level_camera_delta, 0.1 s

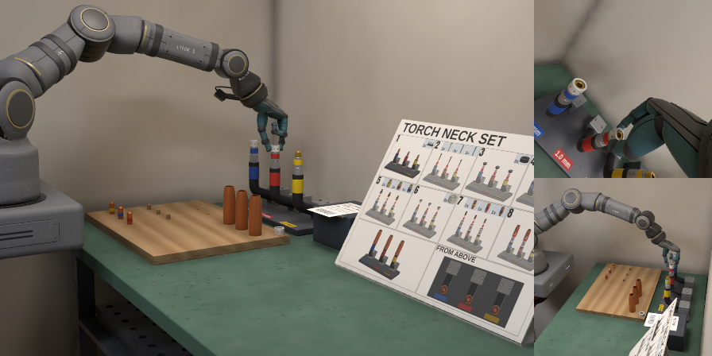R 20 221 1607, 8 99 -7, 84 -3 54, 10, tips 13 23 104, 13 54 106, 6 38 52. Base. Camera 396, 0 18 98, 100 -1 0

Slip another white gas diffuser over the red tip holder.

R501486500500500501503t500498500i500503499m500500500
